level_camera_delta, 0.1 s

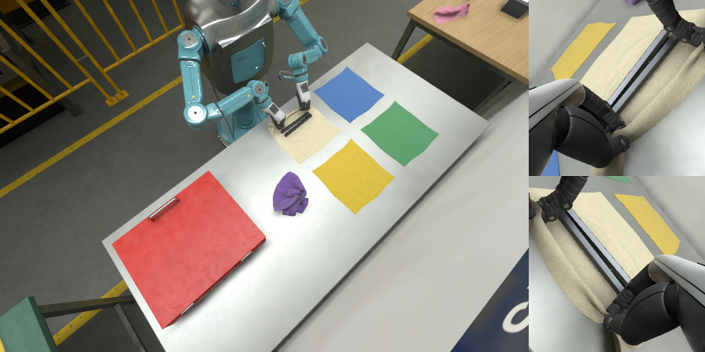R 22 1025 703, 0 100 0, 79 0 -61, 0, tips 14 42 122, 16 55 124, 4 54 123. L 146 1025 803, 0 100 0, -44 0 90, 0, tips 14 -45 121, 21 -55 125, 4 -54 123. Base. Camera 1039, -4 92 39, 100 4 0

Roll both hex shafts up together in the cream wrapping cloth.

R499502500500500500500t504522490i503483493m500494498 L500502500500500500500t504480490i499518493m500505498 B500500500
